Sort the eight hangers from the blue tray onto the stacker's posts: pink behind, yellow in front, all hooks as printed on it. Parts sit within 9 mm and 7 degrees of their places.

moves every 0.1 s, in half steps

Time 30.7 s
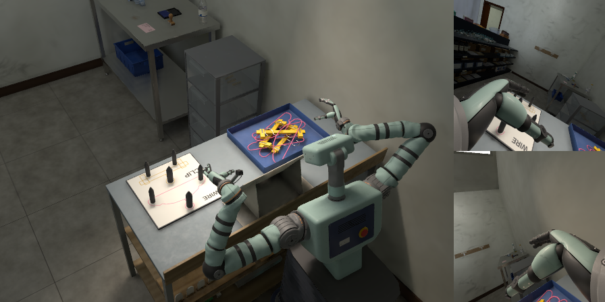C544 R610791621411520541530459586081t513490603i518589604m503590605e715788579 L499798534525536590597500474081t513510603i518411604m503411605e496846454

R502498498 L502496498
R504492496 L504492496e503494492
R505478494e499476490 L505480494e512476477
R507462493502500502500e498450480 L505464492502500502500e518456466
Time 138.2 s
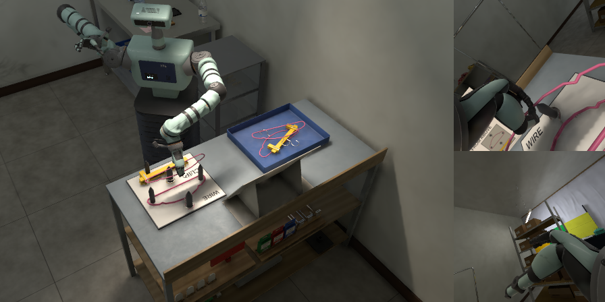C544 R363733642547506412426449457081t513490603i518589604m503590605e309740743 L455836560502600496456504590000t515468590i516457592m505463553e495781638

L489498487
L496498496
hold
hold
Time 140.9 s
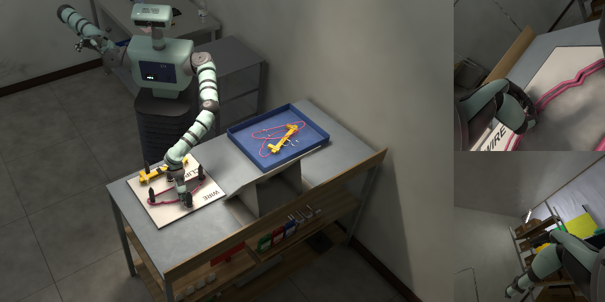C544 R363733642547506412426449457081t513490603i518589604m503590605e308740743 L455875558502600497459503591000t515468590i516457592m505463553e487804637

hold
L500498504
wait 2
Lt501496498i501504497m500499499
Lt500499499i500501499m500500499
Lt500501500i500499500m500501500
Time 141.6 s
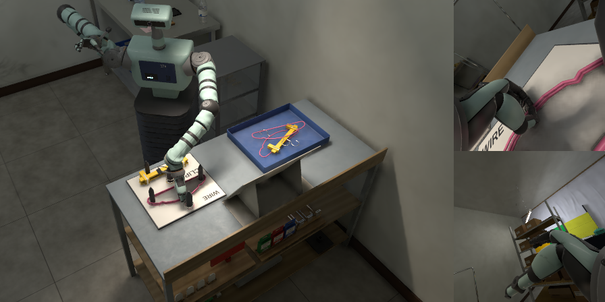C544 R363733642547506412426449457081t513490603i518589604m503590605e308740743 L455875558502600497459503591000t516469590i516456592m505462553e487804637

Lt500502500m500501501
Lt500502500i500498500
Lt500503500i500497500
Lt500507501i499491500m500500504
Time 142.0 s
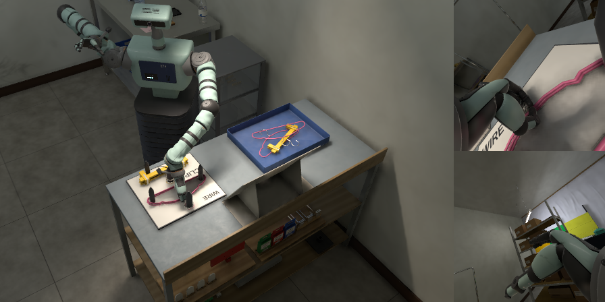C544 R363733642547506412426449457081t513490603i518589604m503590605e308740743 L455875558502600497459503591000t515471590i516454592m505463554e487804637

Lt499505500m500500505
Lt499502500m500500505
Li499498500m500500505
L502496502
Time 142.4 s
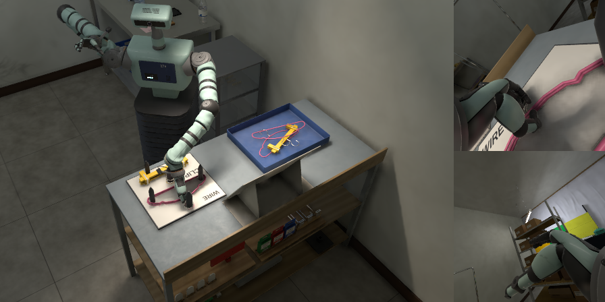C544 R363733642547506412426449457081t513490603i518589604m503590605e308740743 L455875558502600497459503591007t515475591i515446592m505464560e487804637

L502482502
L502464502m500500501
L502440502m500499501
L502418502
